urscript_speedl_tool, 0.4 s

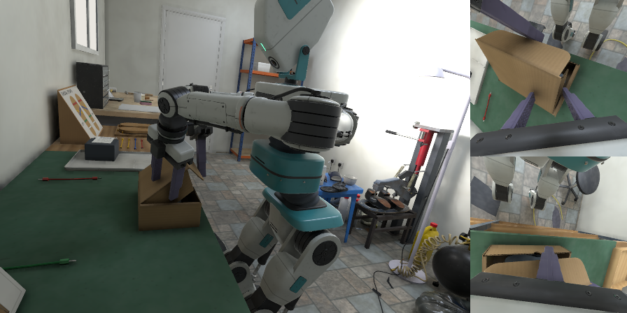R -70 300 812, 15 91 -38, 30 -41 -86, 0. L -158 303 692, -14 92 36, 74 33 -58, 73. Base. Camera 422, 3 27 96, 99 -12 0

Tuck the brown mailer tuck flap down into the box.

speedl(in_tool([-0.061, -0.022, 0.049, 0.00, -0.17, -0.06]), a=5) # right
rq_move(255) # right
speedl(in_tool([0.009, 0.011, 0.011, -0.11, -0.05, 0.01]), a=5) # left
rq_move(111) # left
set_base([0.000, 0.000, 0.000])
